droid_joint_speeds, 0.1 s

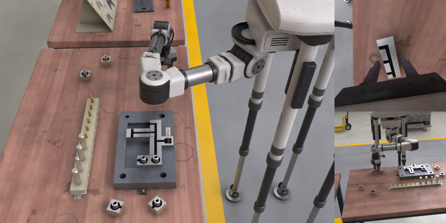R joints -31 94 92 133 -92 -86 -37, 524 -205 891, 0 0 -100, 91 42 0, 57. Torso joints 633. Base. Camera 582 1038 1895, -4 -71 -70, -100 7 -1

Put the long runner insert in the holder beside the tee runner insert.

[-0.02, -0.06, 0.06, 0.01, 0.09, 0.05, 0.02, 0.85, 0.000, 0.000, 0.000, 0.00]
